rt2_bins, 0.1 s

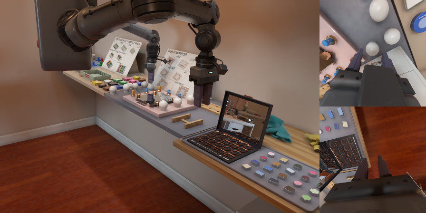R 430 -370 242, 0 0 -100, -95 -32 0, 30. L 527 555 78, 0 0 -100, 42 91 0, 56. Base. Camera -5 -1192 543, 31 89 -33, 95 -31 5

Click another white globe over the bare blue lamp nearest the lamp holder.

0 128 128 128 128 128 128 174 129 127 121 128 128 128 102 128 128 128
